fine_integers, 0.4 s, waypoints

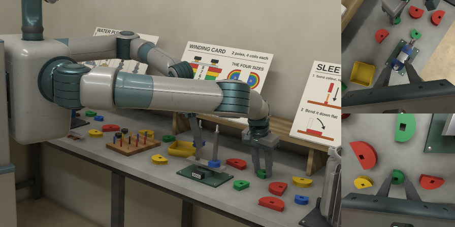R 768 -349 17, 29 4 -96, -14 99 0, 40. L 572 -203 123, 24 -16 -96, -55 -83 0, 46. Base. Camera -483 -1405 707, 58 76 -29, 80 -60 5
76818,-34904,1733,-1949,28375,283,4034,57222,-20334,12300,28946,-8743,4273,4633,0,0,0

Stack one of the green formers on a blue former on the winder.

76808,-34945,1591,-2121,28383,334,112,57233,-20316,6894,28929,-8743,4296,3643,-10,-29,-1
